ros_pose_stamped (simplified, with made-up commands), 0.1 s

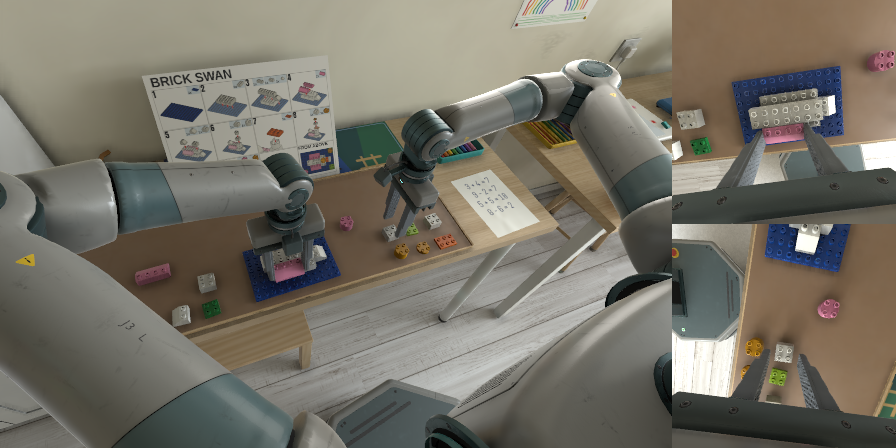R 502 -148 63, 0 0 -100, 99 -10 0, 45. L 509 123 60, 0 0 -100, -14 -99 0, 62. Camera 167 268 713, 49 -36 -80, -50 -86 8
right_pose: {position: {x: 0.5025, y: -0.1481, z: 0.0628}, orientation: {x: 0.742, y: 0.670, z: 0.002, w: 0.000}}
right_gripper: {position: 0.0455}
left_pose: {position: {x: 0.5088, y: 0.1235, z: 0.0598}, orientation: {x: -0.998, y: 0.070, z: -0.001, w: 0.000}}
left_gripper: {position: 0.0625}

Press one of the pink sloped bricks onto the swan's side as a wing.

right_pose: {position: {x: 0.5022, y: -0.1479, z: 0.0629}, orientation: {x: 0.742, y: 0.670, z: 0.002, w: 0.000}}
left_pose: {position: {x: 0.5085, y: 0.1244, z: 0.0478}, orientation: {x: -0.998, y: 0.070, z: 0.000, w: 0.001}}
left_gripper: {position: 0.0515}
